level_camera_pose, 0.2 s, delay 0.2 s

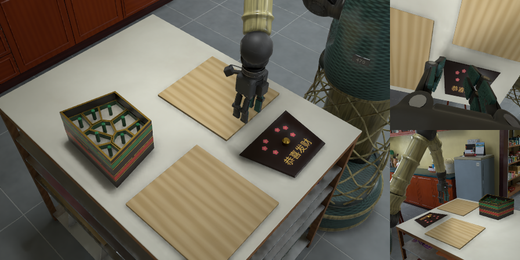R 158 882 879, -1 100 1, 70 0 71, 52. Base. Camera 1049, 0 74 67, 100 0 0
R539721470499600501570500571052 B500500500

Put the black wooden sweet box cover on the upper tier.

R562724469500600501546499589052
